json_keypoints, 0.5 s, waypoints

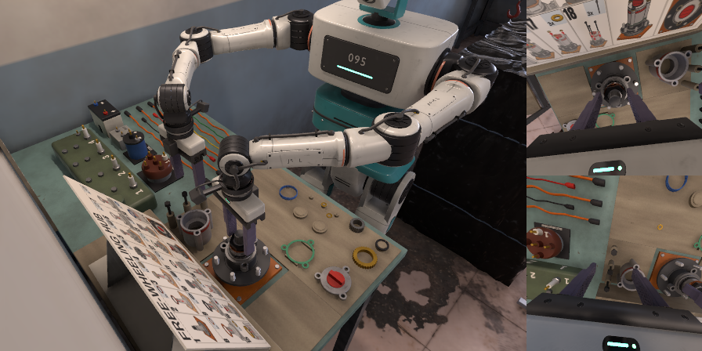R 531 -237 943, 0 0 -100, 5 100 0, 85. L 574 -6 929, 0 0 -100, -18 -98 0, 59. Base. Camera 919 358 1602, -56 -47 -68, -65 76 1
{"right": {"points": [531.0, -236.1, 1063.1, 528.1, -288.9, 943.3, 533.5, -184.1, 942.9]}, "left": {"points": [574.0, -6.0, 1049.0, 566.5, -44.8, 929.0, 581.1, 33.1, 929.0]}, "base": [0.0, 0.0, 0.000]}

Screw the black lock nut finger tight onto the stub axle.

{"right": {"points": [531.2, -236.0, 1063.0, 528.3, -288.8, 943.2, 533.7, -184.0, 942.8]}, "left": {"points": [573.4, -6.1, 1049.1, 604.6, -30.4, 929.1, 541.8, 17.8, 929.1]}}
